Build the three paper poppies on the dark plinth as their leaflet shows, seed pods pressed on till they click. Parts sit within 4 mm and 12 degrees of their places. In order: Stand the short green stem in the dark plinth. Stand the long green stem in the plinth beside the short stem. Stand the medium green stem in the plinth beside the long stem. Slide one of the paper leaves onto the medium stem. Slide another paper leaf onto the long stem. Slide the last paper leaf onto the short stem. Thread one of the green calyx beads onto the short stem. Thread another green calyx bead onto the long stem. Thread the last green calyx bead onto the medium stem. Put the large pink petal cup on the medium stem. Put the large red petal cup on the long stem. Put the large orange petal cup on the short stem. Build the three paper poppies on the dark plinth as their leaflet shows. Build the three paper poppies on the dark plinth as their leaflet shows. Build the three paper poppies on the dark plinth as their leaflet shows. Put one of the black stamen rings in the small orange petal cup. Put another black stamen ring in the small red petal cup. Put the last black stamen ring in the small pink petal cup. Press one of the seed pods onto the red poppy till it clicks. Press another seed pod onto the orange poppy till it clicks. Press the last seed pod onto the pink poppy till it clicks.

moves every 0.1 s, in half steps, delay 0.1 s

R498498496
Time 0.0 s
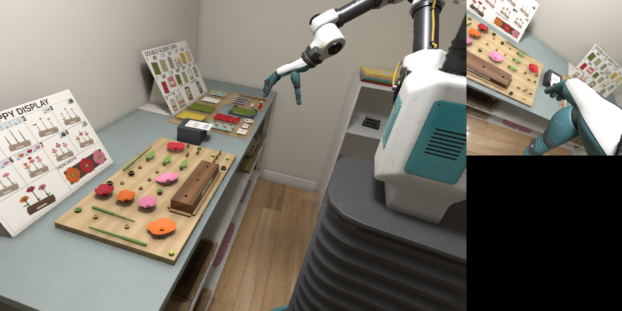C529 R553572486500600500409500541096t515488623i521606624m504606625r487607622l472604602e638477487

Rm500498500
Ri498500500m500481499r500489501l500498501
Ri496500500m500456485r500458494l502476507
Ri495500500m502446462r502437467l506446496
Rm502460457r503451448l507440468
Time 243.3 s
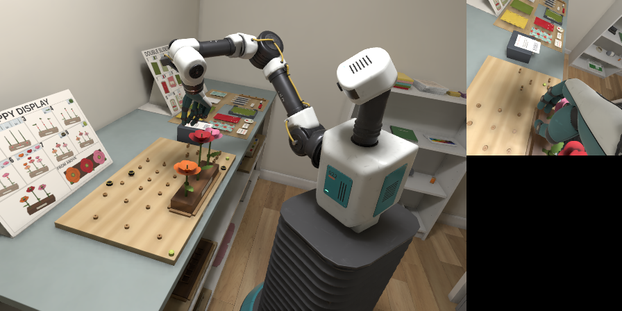C529 R475599474473596492553522582017t515532623i524564625m506565624r490540564l479539558e536539505

R453528482483562510500t499492502i500505501r500500502l500500502
R453528484481562511500l500500502
R456530486481562511500r500500501l500500501
R458532485481560509500t500499500
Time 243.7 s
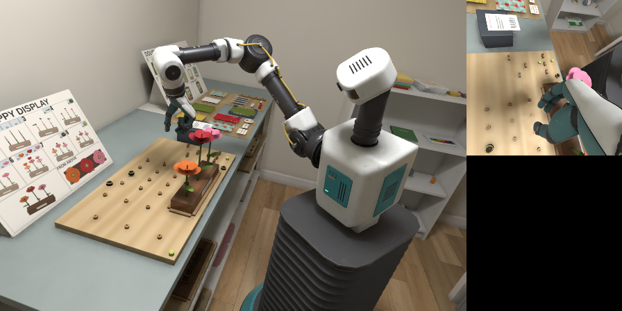C529 R464606471463593495581535547025t515527624i524567625m506567625r490540565l478539559e527542500

R460534485481560507500
R460534485481562507500
R462532487481562507500
R464532487480562505500
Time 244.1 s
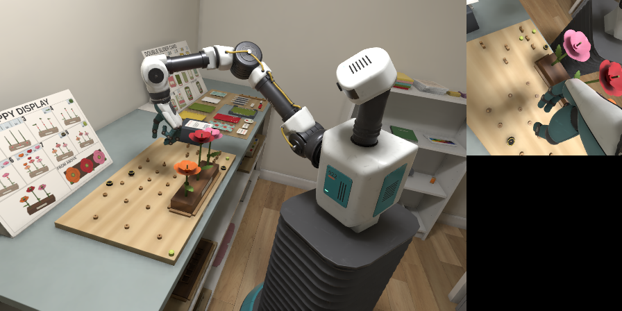C529 R454613468458591501591542502026t515527624i524567625m506567625r490540566l478539559e520548498

R466530488482562500500
R466528490484564498500
R469526492483562496500
R471526492481562494500
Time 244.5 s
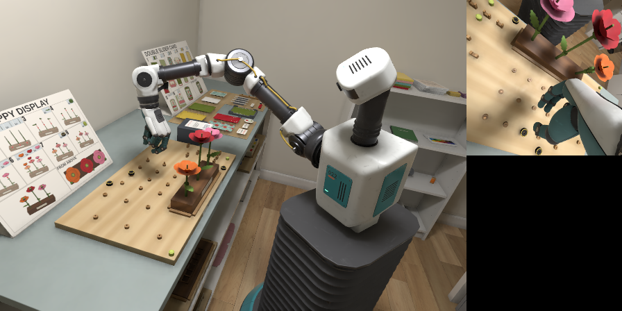C529 R446620466460591509581539457026t515527624i524567625m506567625r490540566l478539559e515554497

R471524494483562494500
R471524494483562494500
R473522495483562492500
R473522497483562490500
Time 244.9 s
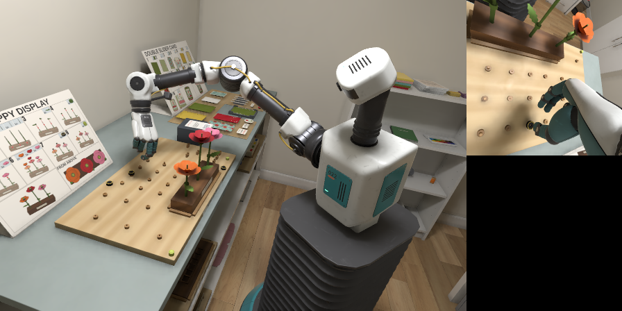C529 R440626465471595513555528421026t515527624i524567625m506567625r490540566l478539559e512560497

R473522497482562488500
R473524495482560488500
R475524497482560488500
R478522499482560488500
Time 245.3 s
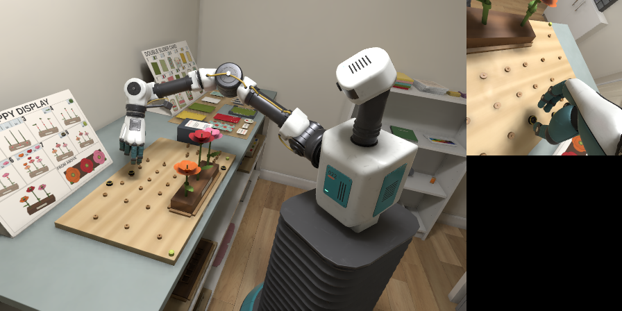C529 R434632464486598511517513402026t515527624i524567625m506567625r490540566l478539559e509566499

R482520500482556486500
R488518500484548488500
R492516499489536491500
R498516500493522495500
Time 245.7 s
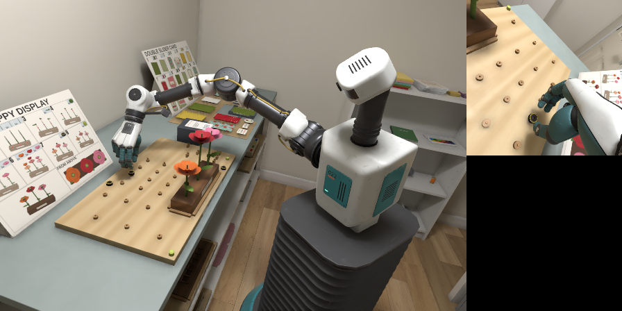C529 R430637464498600502479502402026t515527624i524567625m506567625r490540566l478539559e509570501

R502512500498510498500
R504504499
R504498499500500500500
hold
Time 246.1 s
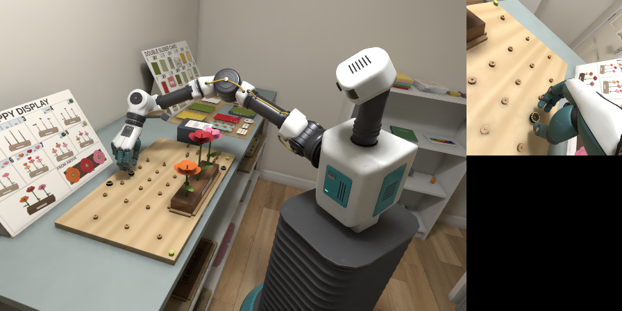C529 R430640464500600500472500404026t515527624i524567625m506567625r490540566l478539559e509572502

hold
R504504499
R504518499
R504524497
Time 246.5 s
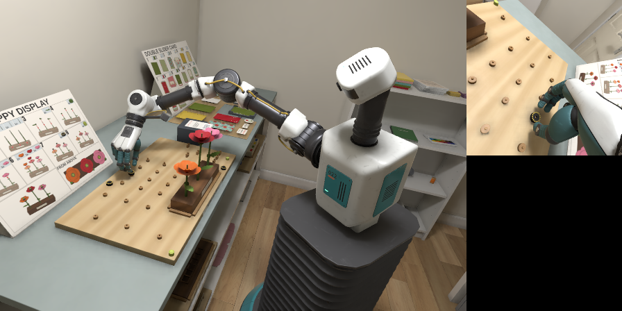C529 R430641464500600500473500404026t515527624i524567625m506567625r490540566l478539559e509572502

R504520497
R504510499
hold
hold
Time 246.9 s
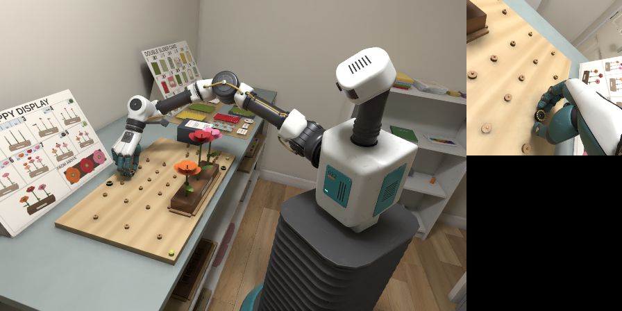C529 R430645464500600500473500404026t515527624i524567625m506567625r490540566l478539559e508574502

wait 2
Rt500505500i500495500m500495500
hold
Rt500505500i500495500m500494500
Rt500503499m500498499
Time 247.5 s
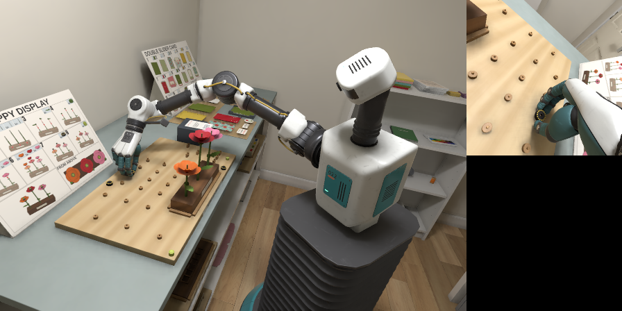C529 R430645464500600500473500404017t515531624i524563626m506563626r490540566l478539559e508574502

Rt500504499i500498499m500498499r500500498l501500498
Rt500505499i500497499m500498499r500500497
Rl501500497
Rr500500497
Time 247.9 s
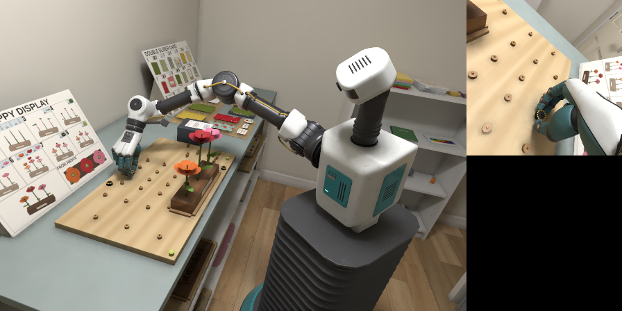C529 R430645464500600500473500404015t515532624i524562625m506562625r490540564l479539558e508574502

Rl500501498
Rt501504499r499501498
hold
hold
R508468497
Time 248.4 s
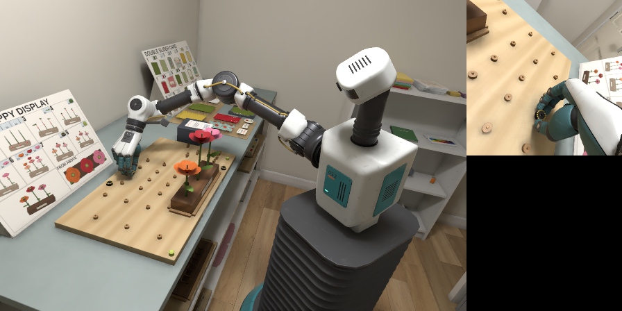C529 R430645464500600500473500404015t515532624i524562625m506562625r490541561l479540555e508574502

R513440492498496502500
R539416475496484503500
R565410457494474501500
R583410445494470499500
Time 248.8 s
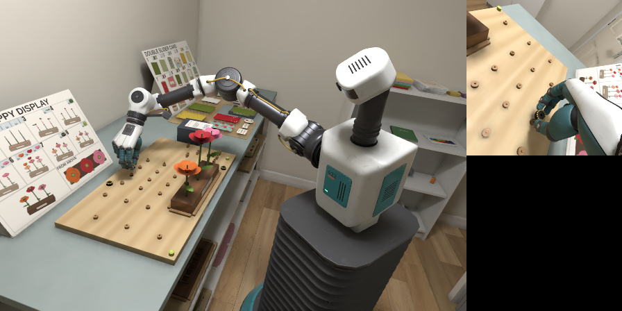C529 R433636462499600499477499403015t515532624i524562625m506562625r490541561l479540555e511570504

R591416438494472497500
R592420435496472497500
R594422435498474498500
R598424435500474498500
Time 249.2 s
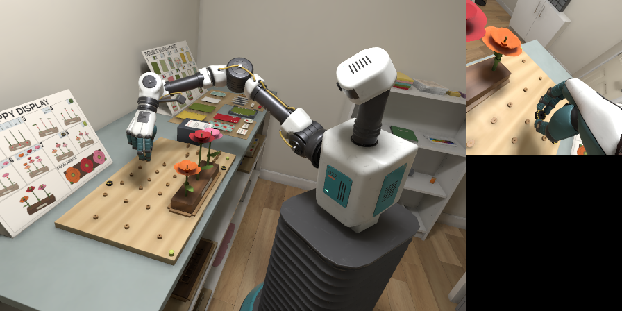C529 R450618449500600495498495400015t515532624i524562625m506562625r490541561l479540555e518562509

R602428434502476498500
R602442436504478499500
R595460443504478501500
R575480456504482501500
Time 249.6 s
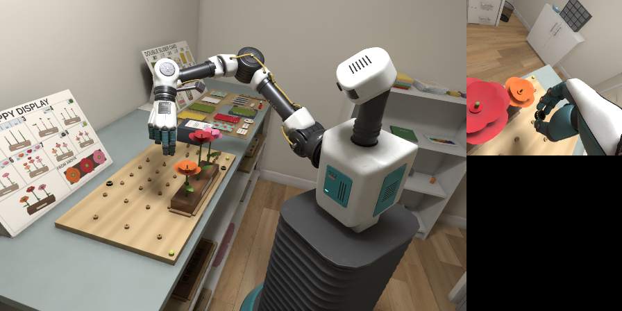C529 R470604436501600497515497401015t515532624i524562625m506562625r490541561l479540555e525552509

R551494471504488501500
R524500487
R509500495500498500500
hold
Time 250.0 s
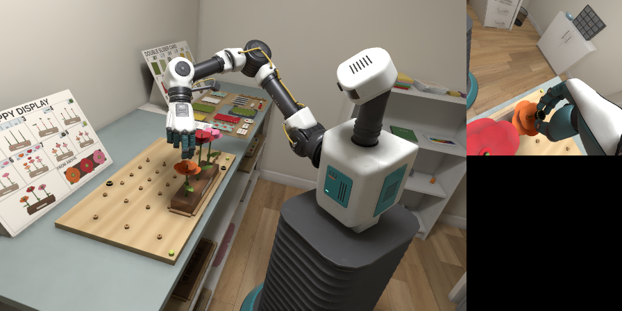C529 R481602430500600500524500403015t515532624i524562625m506562625r490541561l479540555e528547507

hold
R506512499
R510526499
R508528499
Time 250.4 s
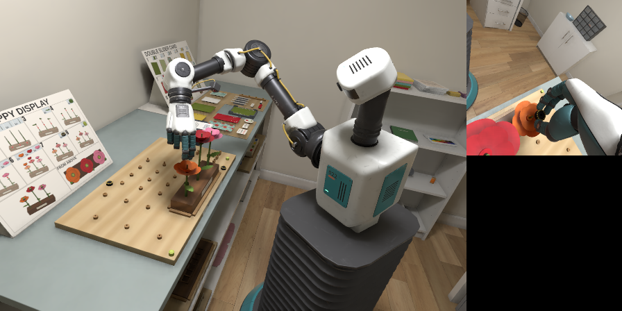C529 R482604430500600500524500403015t515532624i524562625m506562625r490541561l479540555e528548507

R506518497
R504508497
R502504500
R502504500
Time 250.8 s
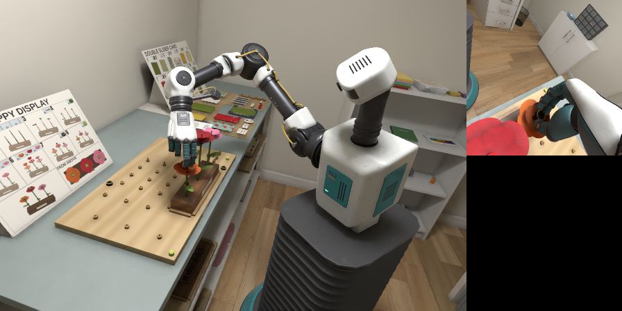C529 R482609429500600500524500403015t515532624i524562625m506562625r490541561l479540555e527550508

R502504500
hold
R504498499
hold
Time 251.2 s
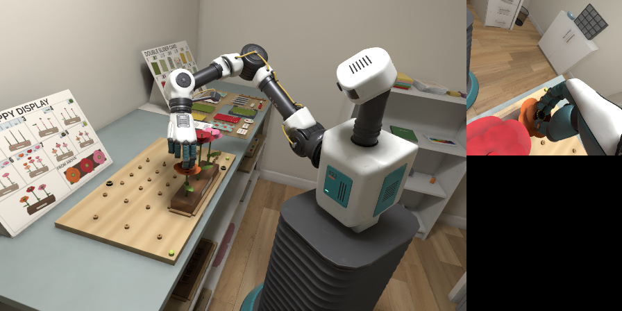C529 R482610430500600500524500403015t515532624i524562625m506562625r490541561l479540555e526551509

hold
Rt500503499i499498500m500499500
Rt500501500i500499500
Rt500499500i500501500m500501500
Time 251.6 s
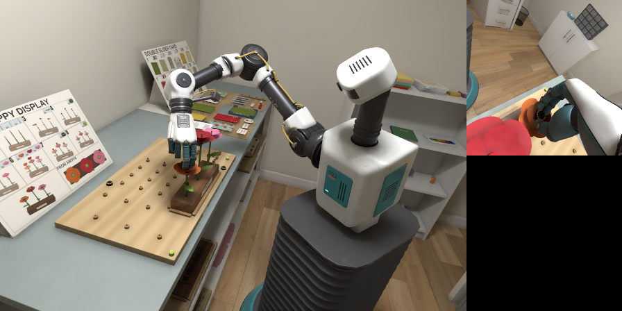C529 R482610430500600500524500403015t515532624i524562626m506562625r490541561l479540555e526551509

Rt500497500i500503500m500503500
hold
hold
Rr500500502l500500502
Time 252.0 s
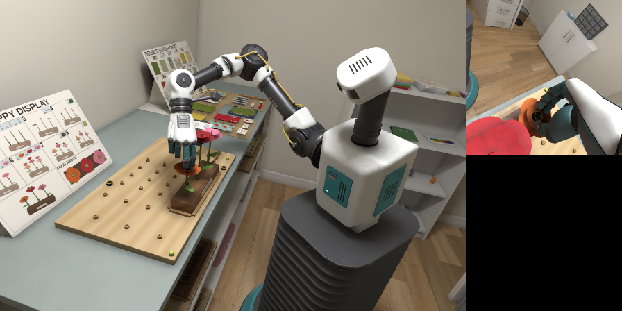C529 R482610430500600500524500403021t515529624i524565626m506565625r490541561l479540555e526551509

hold
Rr500500503
R502492500l500500502
R504484499r500500502
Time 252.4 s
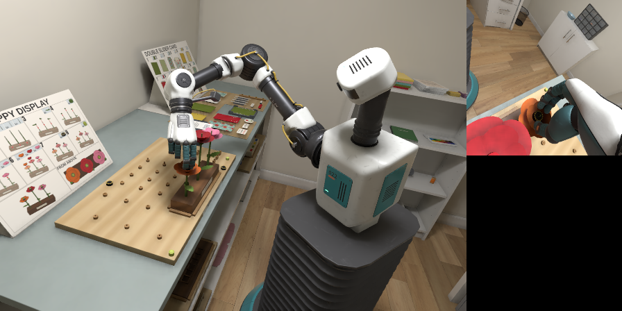C529 R482610430500600500524500403021t515529624i524565626m506565626r490540564l478540557e526551509

R504468499r500500502
R504460497l501499501
R502470498
hold
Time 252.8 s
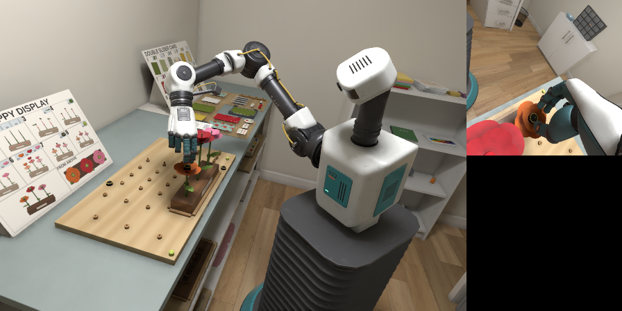C529 R482604429500600500524500403021t515529624i524565626m506565626r490540566l479539559e528549508

R502496500
hold
hold
hold
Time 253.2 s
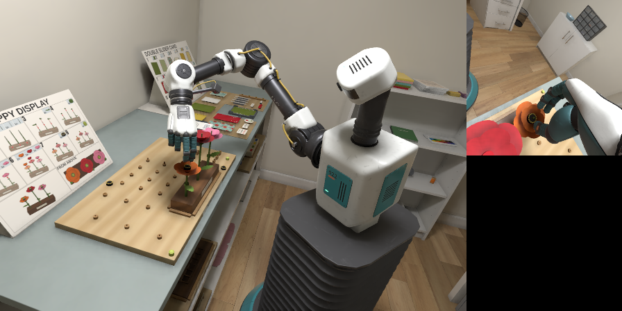C529 R482604430500600500524500403021t515529624i524565626m506565626r490540566l479539559e528548508

Rt500499500i500501500
Rt500492502i499509502m499494495
Rt499479502i497524502m499482480
Rt500468500i494532499m499479463
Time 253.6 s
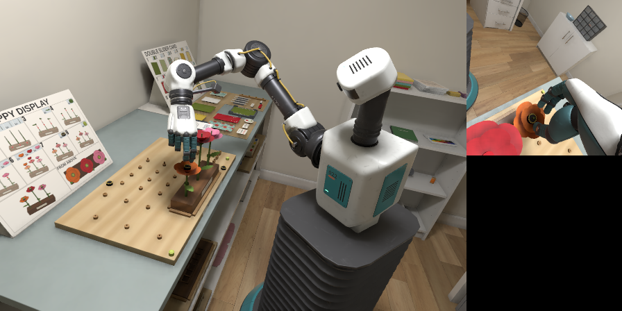C529 R482604429500600500524500403027t515524626i523571627m506560622r490540566l479539559e528548508

Rt500468497i495529496m499488460
Rm501498475
Ri496507498m501500488
Ri497502499m501500495
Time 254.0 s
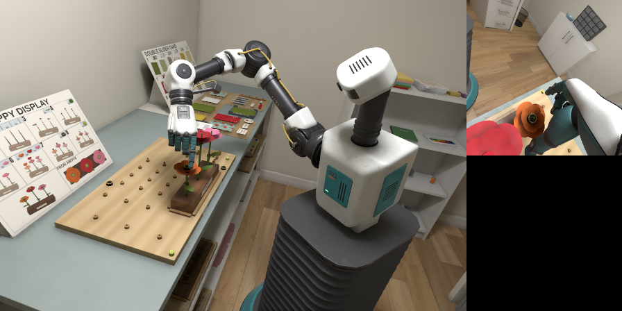C529 R482604429500600500524500403070t515490624i518605624m506544579r490540566l479539559e528548508

hold
R502498500t500506501i499497501m500500498
R484502504500504500500t501516501i500488501m500500499
R461510507500512498500t500515500i500488501
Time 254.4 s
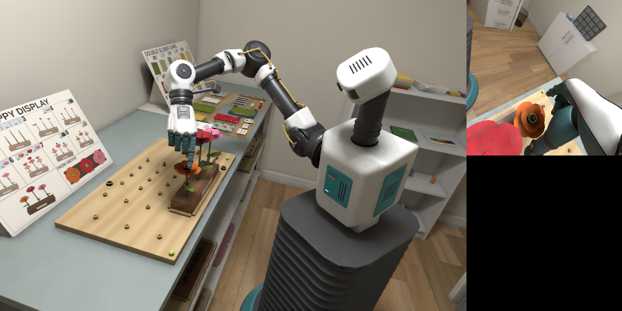C529 R482604430500600500524500403066t515492624i515602625m506544575r490540566l479539559e528548508

R433522513498520498500t500511495i500489496
R414534520496526499500t500510488i500490488
R404542525496530501500t501511484i501488483
R401548527498530500500t501510487i501490487
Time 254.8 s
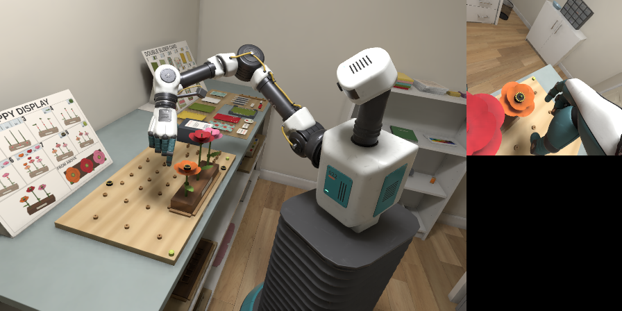C529 R467610433502600497509497400038t516511616i515583617m506544574r490540566l479539559e523551506

R403550529500530500500t501512493i501490494
R403554529502532502500t500504499i500501500
R405556531502534502500t500506498i501494498m500500498r500500499l500500499
R403558531503534504500t500501499i501495499m500499500r501500500l500500501
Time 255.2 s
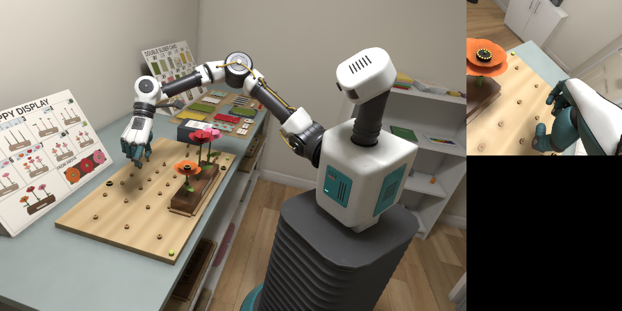C529 R446622439502600497486497401023t517521607i516575609m506544574r490540566l479539559e515557500

R405558531503534504500m500500501r500500501
R409558528503534504500t500500501m500500501r500500501l500500501
R417558525504534503500t500502500i500497499r500500499l500500499
R428558522504532503500t500501500i500500501r500500499
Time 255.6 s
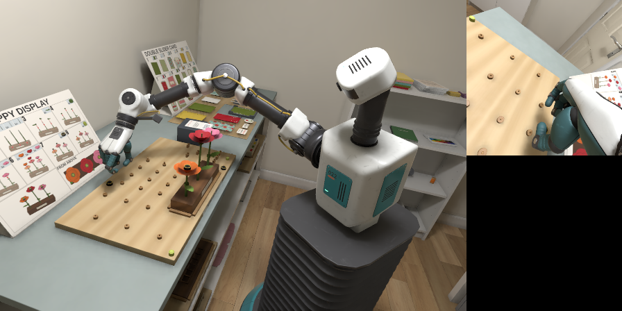C529 R425635446501600498463498407018t517523606i517569607m506543574r490540566l478539560e507565492

R451550515502524502500t500503499i500497499m500500499
R475542507502516502500t501501500i500501500m500501500r500500501l501500500
R492524501i500501500m500500501
Rm500500501
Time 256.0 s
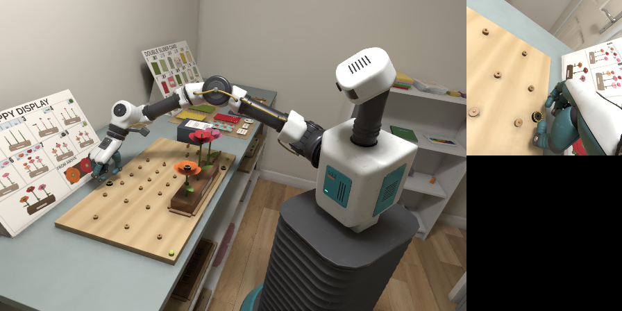C529 R416646449500600500449500414015t517526606i517568607m506544574r490540566l479539559e501573486

hold
R504496499500500500500
hold
hold
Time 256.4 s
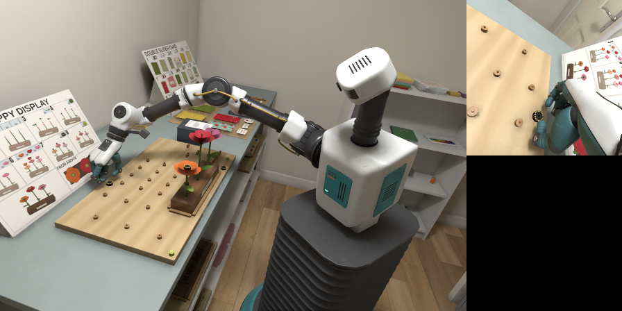C529 R416646448500600500449500414016t517526606i517569607m506544575r490540566l479539559e501574485

R504512499
R504526499
R504528499
R504516497
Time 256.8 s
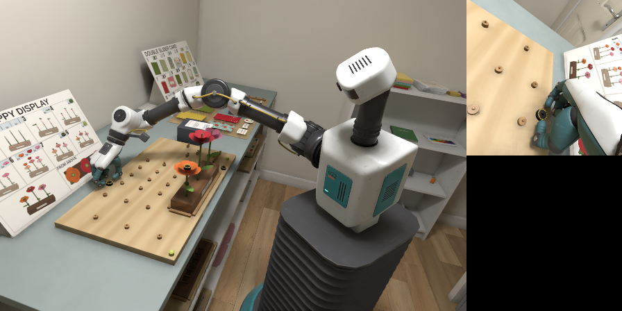C529 R416650448500600500449500414016t517526606i517569607m506544575r490540566l479539559e500575485

R506506499
hold
hold
hold
Rt500503500i500497501
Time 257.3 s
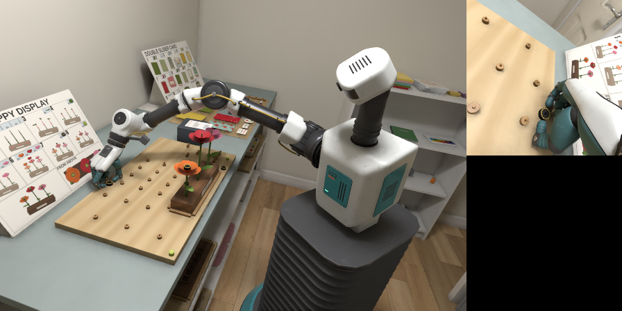C529 R416652448500600500449500414015t517526606i517568607m506544575r490540566l479539559e500576484

Rt500505500i500496501
R504498499i500496501
Ri500496500
Ri501496500
